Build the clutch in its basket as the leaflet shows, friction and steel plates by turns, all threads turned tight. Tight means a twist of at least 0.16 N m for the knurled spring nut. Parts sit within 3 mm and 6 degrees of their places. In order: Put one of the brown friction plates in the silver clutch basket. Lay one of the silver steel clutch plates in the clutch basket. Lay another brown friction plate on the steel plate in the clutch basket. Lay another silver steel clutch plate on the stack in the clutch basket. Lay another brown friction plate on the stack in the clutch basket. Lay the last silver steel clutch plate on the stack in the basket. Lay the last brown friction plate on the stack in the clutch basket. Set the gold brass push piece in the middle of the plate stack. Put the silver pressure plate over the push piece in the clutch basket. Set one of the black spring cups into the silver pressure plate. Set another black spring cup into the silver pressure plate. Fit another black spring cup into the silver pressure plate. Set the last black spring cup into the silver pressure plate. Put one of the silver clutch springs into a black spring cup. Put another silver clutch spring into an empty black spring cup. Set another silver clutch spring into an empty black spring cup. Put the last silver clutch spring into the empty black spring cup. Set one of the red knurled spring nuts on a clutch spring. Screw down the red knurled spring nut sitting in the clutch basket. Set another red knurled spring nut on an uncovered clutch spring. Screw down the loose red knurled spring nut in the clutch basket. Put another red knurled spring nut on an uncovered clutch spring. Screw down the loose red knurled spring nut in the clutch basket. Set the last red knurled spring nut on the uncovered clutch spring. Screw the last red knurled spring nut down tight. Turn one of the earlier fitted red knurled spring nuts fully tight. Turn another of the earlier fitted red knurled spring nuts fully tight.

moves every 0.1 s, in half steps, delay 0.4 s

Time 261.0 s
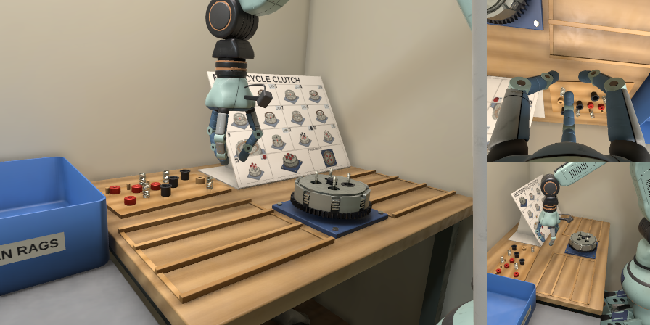C514 R488537418501600500404501473036t500474647i522513647m478513647e552435376

R443526510501484502500
R468520506500488503500
R485516505500492503500
R494510502501496502500
hold
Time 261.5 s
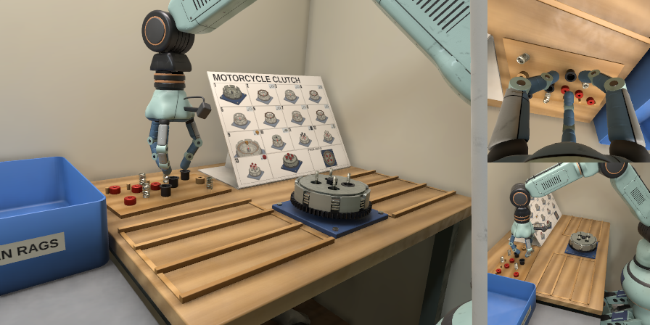C514 R462543422501600500410501456036t500474647i522513647m478513647e533450383

hold
hold
hold
hold
R504512502
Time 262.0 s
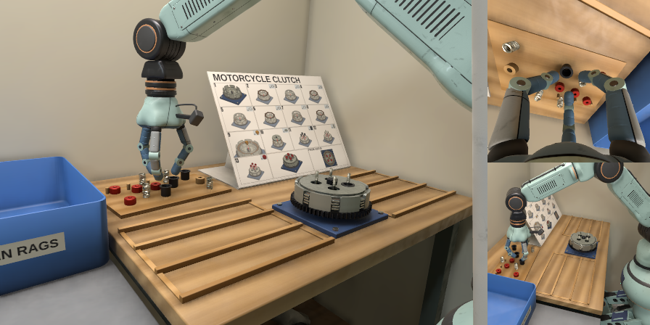C514 R460546422500600500412500453036t500474647i522513647m478513647e531452384

R507528502
R505538503
R501540502
R500534500
R500520500
R500508500
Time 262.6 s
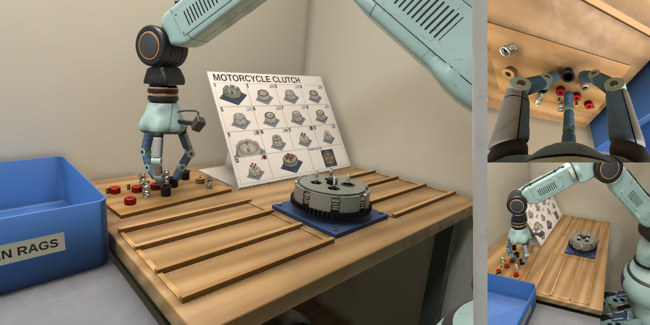C514 R461549423500600500412500453036t500474647i522513647m478513647e531452384

hold
hold
Rt500505500i495497500m504497500
hold
Rt500505500i495497500m504497500
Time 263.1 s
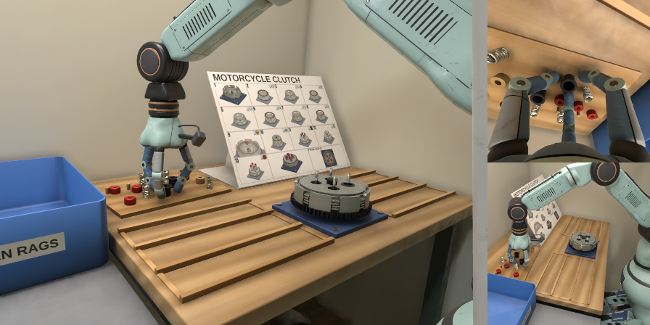C514 R461556423500600500412500453036t500474647i522513647m478513647e529455385

Rt500505500i495497499m504498500
Rt500505500i495497500m504498500
Rt500505500i495497500m504498500
Rt500501500i500499500m505498500
Rm505497500
Rt500502499i497498498m501499499
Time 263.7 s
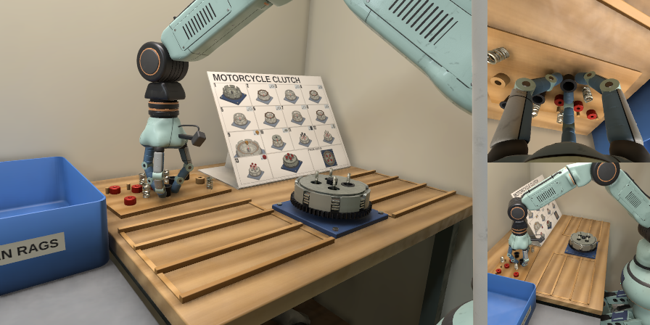C514 R461556423500600500412500453023t500481647i516510647m482510647e529455385

Rt500506498i492495497m503498498
Ri492496497
hold
Ri495496497
Rt500504498i495495498m504498498
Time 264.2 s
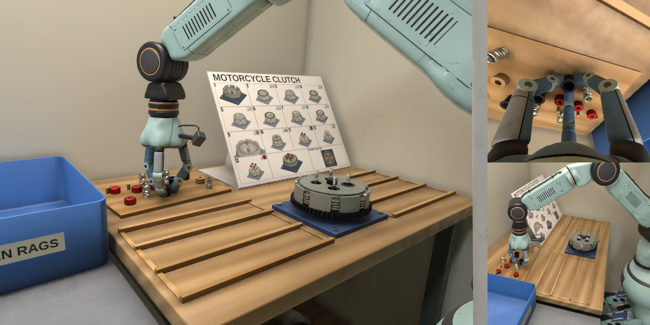C514 R461555423500600500412500453018t500483647i515509647m486508647e529455385

hold
R502498499
R513486497
R528474492499500498500
R552470487t500505498i495495497
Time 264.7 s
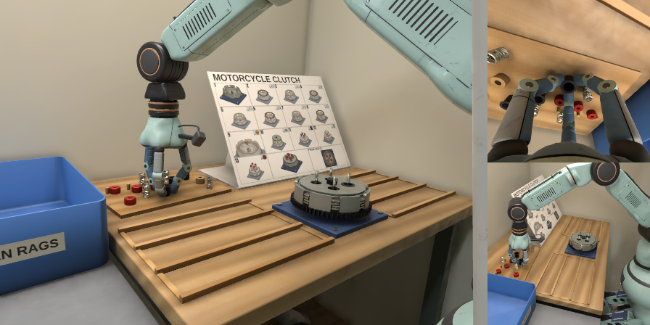C514 R461556423500600500412500453017t500483647i514509647m486508646e529455385

R577470482500502500500m504498498
R598468476500504500500i494494497
R610468474m505498498
R614468473499504498500
R617470471i494494496
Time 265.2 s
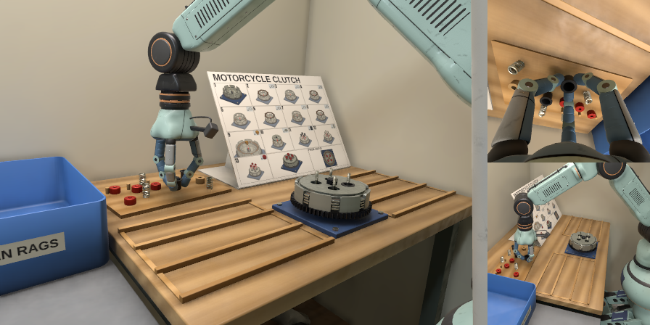C514 R472550420500600500411500454017t500483647i514509647m486508646e538446382

R617470471500504497500
R616472472500504497500
R616472472499504498500
R616474472499504498500
R616476472499504498500
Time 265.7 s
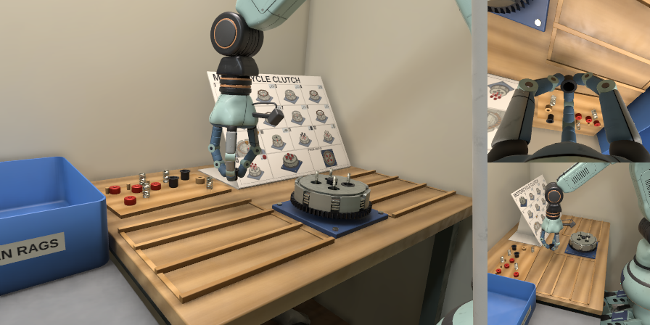C514 R503542413499600500410500456017t500483647i514508647m486508646e561430372

R613478472500504497500
R591482477500504497500
R564490485
R539496493499502498500
R521500497
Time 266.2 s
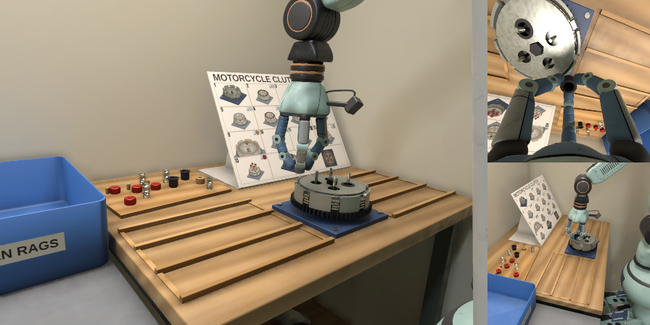C514 R534535405499600500408499460017t500483647i514508647m486508646e582422354

R509502498
hold
R500500500
hold
hold
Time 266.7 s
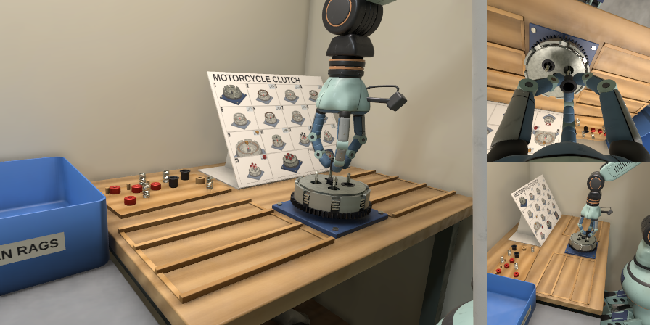C514 R544534402500600500408500461017t500483647i514508647m486508646e587421347

R498502501500502500500
R498504501
R500506500
R500506500
R500510500
R500514500
R500518500
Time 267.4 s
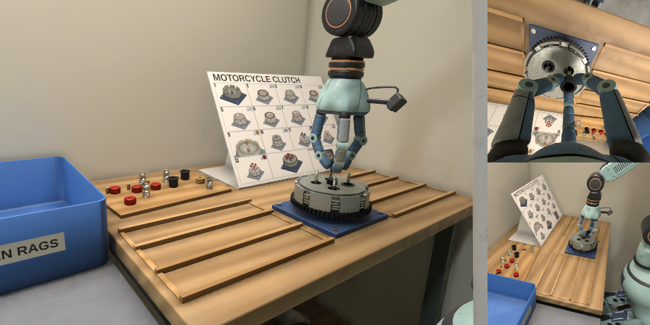C514 R544535403500600500407500462017t500483647i514508647m486508646e586421348

R500522500
R500522500i494495497m504497498
R500518500
R500514500
R500512500
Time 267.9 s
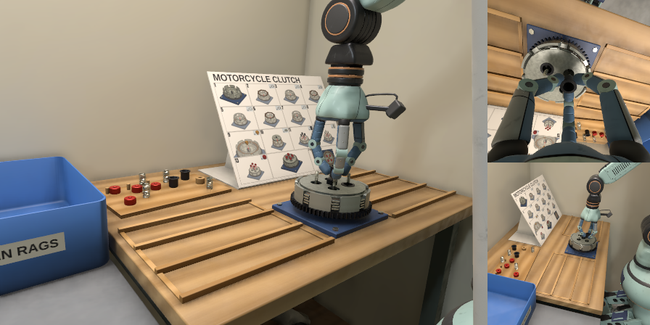C514 R544539402500600500407500462017t500483647i514508647m486508646e585421350

hold
R500502500
hold
hold
Rt500503499i497497499m502499499
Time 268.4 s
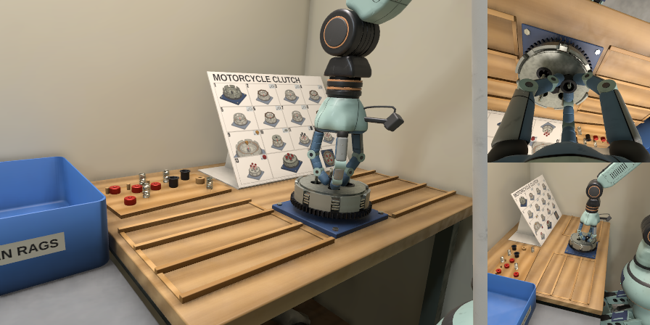C514 R544543402500600500407500462017t500483647i514509647m486507646e583421353

Rt500501500i499500500m501500500
Rt500498500i502501500m498501500
Rt500496500i504502500m496502500
Rt500492499i507504499m493504499
Rt500494499i506503499m494504500
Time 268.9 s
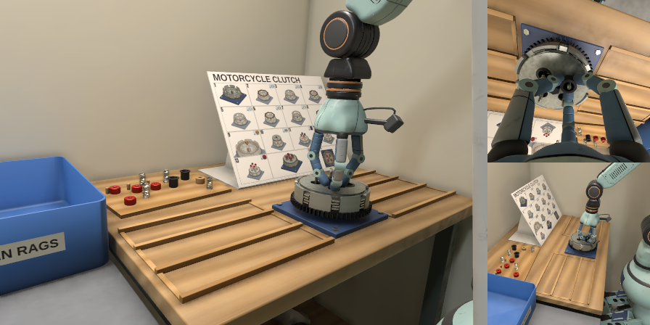C514 R544543402500600500407500462018t500483647i515509647m486508646e583421353

Rm494504501
Ri501500500m495502501
hold
Rt500501500
hold
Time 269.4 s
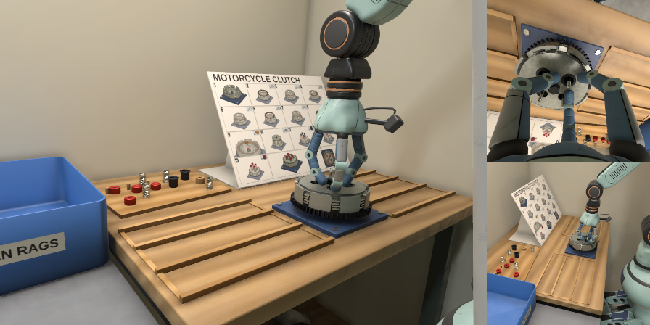C514 R544543402500600500407500462032t500475646i521513646m480512646e583421353

hold
R500480500
R496460501m500499500
R469460513m501499500
R440476528500498500500m502499500
R413490543
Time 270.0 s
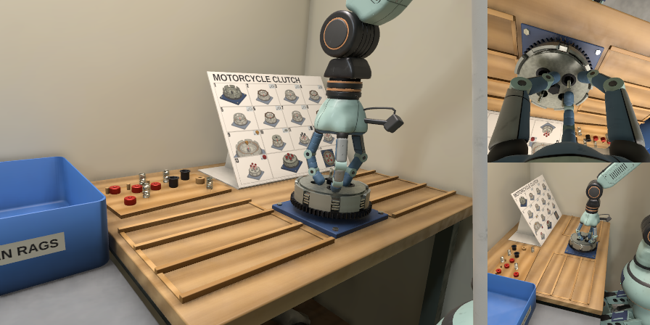C514 R544541402500600500407500462034t500476646i521512647m477513647e584421352

R397498549500496500500
R393504550500496500500
R392508553
R394510557501496502500
R395512559
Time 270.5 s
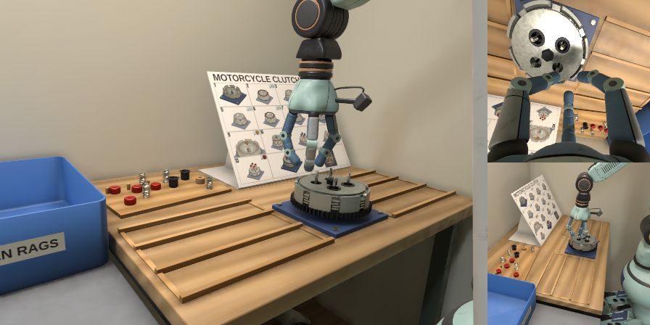C514 R529535409500600500408500461033t500476646i521512647m478512647e580422357

R395514561500496503500
R396516563500496503500
R398518566501496502500
R402520571501496502500
R409524575501496502500
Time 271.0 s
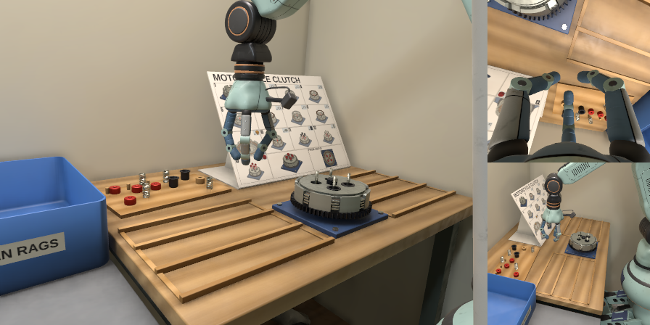C514 R498537426501600500409501458032t500476646i521512647m479512647e556434378

R416526577501496502500
R439524568
R463520553501498502500
R482512534503498503500
R491508521
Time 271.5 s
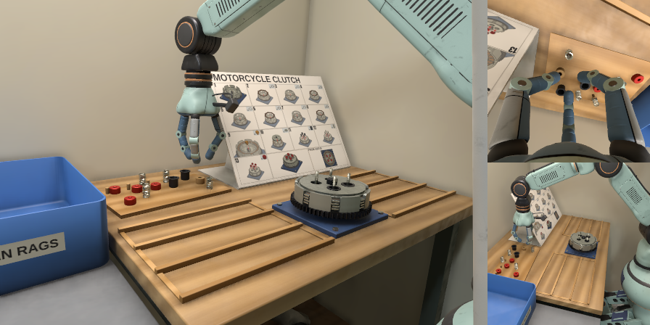C514 R472543445501600499411501454032t500476646i521512647m479512647e535455393

R496504511
hold
hold
hold
R500512500500498500500
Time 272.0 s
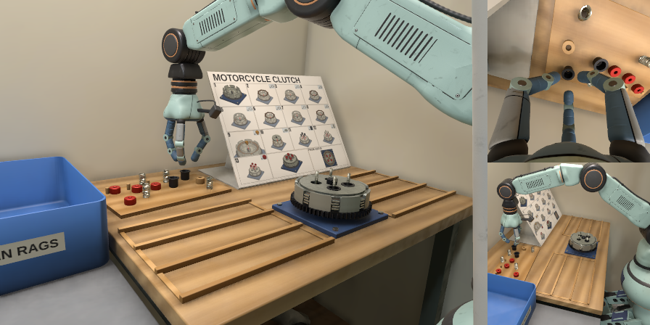C514 R467546453500600500412500453032t500476646i521512647m479512647e530465398

R500526497
R500538497
R502540499
R501532502
R500518500
R500508500
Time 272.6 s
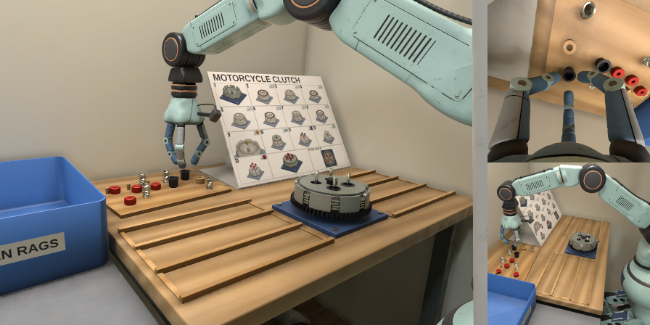C514 R467550453500600500412500452032t500476646i521512647m479512647e530466398

hold
R500500500
hold
Rt500504501i496497500m505498500
hold
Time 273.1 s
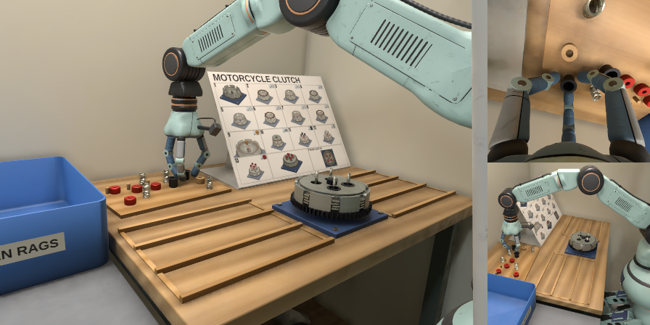C514 R467556453500600500412500453032t500476646i521512647m479512647e529467399

Rt500504500i495497500m505497500
Rt500506500i495498500m505497500
Rt500506500i495498500m505497500
Rt500505500i495497500m505497500
Rt500501499i498499499m502499499
Rt500504498i494496497m506497497
